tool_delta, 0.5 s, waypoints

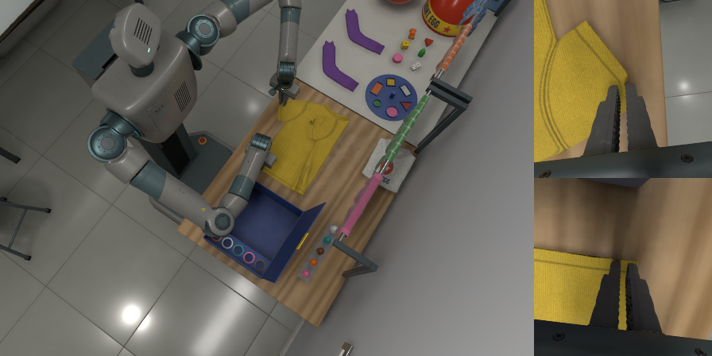R -8 1572 548, 0 100 1, -83 -1 55, 8. L 94 1572 863, 0 100 -1, -84 0 55, 8. Base. Camera 1586, 1 95 30, 100 -1 0

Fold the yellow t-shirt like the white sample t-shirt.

R500494502500501500497 L499494503500500500497 B500500500
